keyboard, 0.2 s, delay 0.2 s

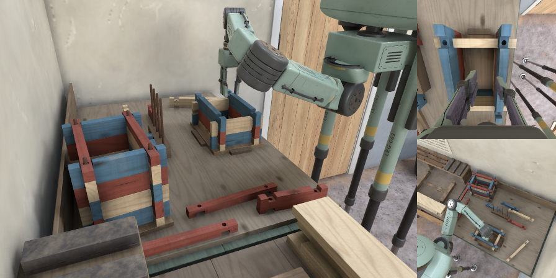R 85 351 1048, 0 100 0, 94 1 35, 38. Base. Camera 1340, 1 47 88, 100 -1 0

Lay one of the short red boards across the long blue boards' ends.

> a48 r1 w10
